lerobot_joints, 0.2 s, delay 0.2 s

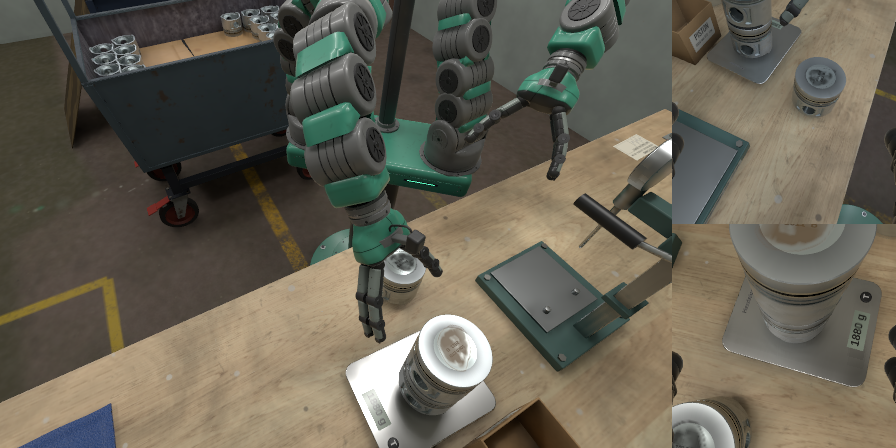R joints 19 6 -28 17 85 23 25, 676 119 184, 31 50 -81, 85 -53 0, 126, tips 0 -75 145, 12 74 147, -12 74 147. L joints 48 -10 21 35 9 15 26, 397 258 276, 70 -31 -64, -41 -91 0, 126, tips 0 75 145, 12 -74 147, -12 -74 147. Camera 946 67 665, -62 -14 -77, -24 97 2
{"right_j1.pos": 18.9, "right_j2.pos": 5.6, "right_j3.pos": -28.2, "right_j4.pos": 16.7, "right_j5.pos": 85.5, "right_j6.pos": 22.9, "right_j7.pos": 25.3, "right_grip.pos": 100, "right_thumb_x.pos": 0.0, "right_thumb_y.pos": -75.4, "right_thumb_z.pos": 145.3, "right_index_x.pos": 11.5, "right_index_y.pos": 73.9, "right_index_z.pos": 146.8, "right_middle_x.pos": -11.5, "right_middle_y.pos": 74.4, "right_middle_z.pos": 146.5, "left_j1.pos": 48.3, "left_j2.pos": -9.6, "left_j3.pos": 20.6, "left_j4.pos": 35.5, "left_j5.pos": 8.7, "left_j6.pos": 14.9, "left_j7.pos": 25.8, "left_grip.pos": 100, "left_thumb_x.pos": 0.0, "left_thumb_y.pos": 75.1, "left_thumb_z.pos": 145.4, "left_index_x.pos": 11.5, "left_index_y.pos": -74.1, "left_index_z.pos": 146.5, "left_middle_x.pos": -11.5, "left_middle_y.pos": -74.1, "left_middle_z.pos": 146.5}

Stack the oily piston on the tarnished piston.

{"right_j1.pos": 10.4, "right_j2.pos": 1.5, "right_j3.pos": -28.0, "right_j4.pos": 23.7, "right_j5.pos": 91.8, "right_j6.pos": 25.9, "right_j7.pos": 4.9, "right_grip.pos": 100, "right_thumb_x.pos": 0.0, "right_thumb_y.pos": -75.4, "right_thumb_z.pos": 145.3, "right_index_x.pos": 11.5, "right_index_y.pos": 73.7, "right_index_z.pos": 146.9, "right_middle_x.pos": -11.5, "right_middle_y.pos": 74.3, "right_middle_z.pos": 146.6, "left_j1.pos": 48.4, "left_j2.pos": -9.6, "left_j3.pos": 20.6, "left_j4.pos": 35.5, "left_j5.pos": 8.7, "left_j6.pos": 14.9, "left_j7.pos": 25.8, "left_grip.pos": 100, "left_thumb_x.pos": 0.0, "left_thumb_y.pos": 75.1, "left_thumb_z.pos": 145.4, "left_index_x.pos": 11.5, "left_index_y.pos": -74.1, "left_index_z.pos": 146.5, "left_middle_x.pos": -11.5, "left_middle_y.pos": -74.1, "left_middle_z.pos": 146.5}
